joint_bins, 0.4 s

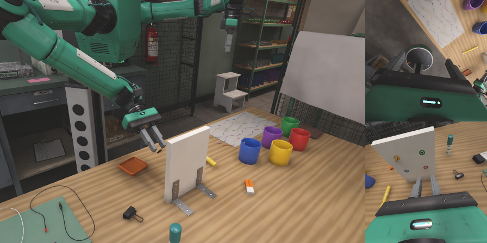R joints 40 96 -86 130 -7 -66 -59, 416 -578 131, 66 -54 -52, -63 -77 -1, 24. L joints 99 11 -86 80 -82 98 -110, 610 -36 362, 0 0 -100, 0 -100 0, 110. Torso joints 756. Camera 544 -1176 507, -9 90 -43, 99 13 7

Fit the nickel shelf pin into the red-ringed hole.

done
